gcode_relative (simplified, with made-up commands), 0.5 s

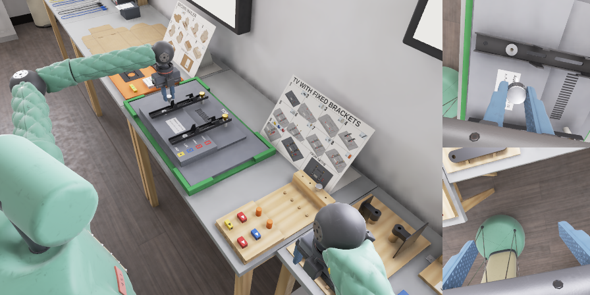R 519 -293 290, 0 0 -100, 0 -100 0, 110. L 621 671 163, 0 0 -100, 100 -2 0, 23. Camera 161 -462 1019, 39 61 -69, 84 -54 0

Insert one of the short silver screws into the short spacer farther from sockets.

T1 G91 G1 X0.5 Y-0.3 Z-0.3
T2 G91 G1 X-13.2 Y31.1 Z-12.2 A-0.4 B-0.1 C5.8 S14.3
